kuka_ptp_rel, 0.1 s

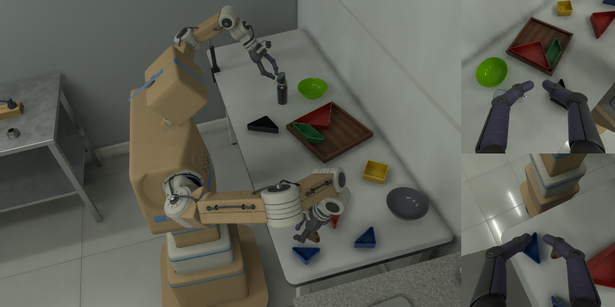R joints 119 30 -134 87 -68 51 74, 355 -278 136, -41 20 -89, 42 91 2, 19, tips 0 -19 146, 0 16 147. L joints 91 78 -62 96 -79 15 165, 450 431 241, 48 -39 -79, -62 -79 0, 14, tips 0 15 147, 0 -15 147. Torso joints 422. Base. Camera 152 -960 1290, 3 68 -73, 98 -16 -11

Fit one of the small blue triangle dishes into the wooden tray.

R: PTP_REL {A1 -1.74, A2 -0.72, A3 0.51, A4 -0.17, A5 0.61, A6 -3.86, A7 -1.10}
R: GRIP(0.0)
R: SET_thumb({thumb_x 0.0, thumb_y 3.6, thumb_z -0.1})
R: SET_index({index_x 0.0, index_y -1.0, index_z -0.2})
L: PTP_REL {A1 0.08, A2 0.00, A3 0.04, A4 -0.02, A5 -0.10, A6 0.03, A7 -0.01}
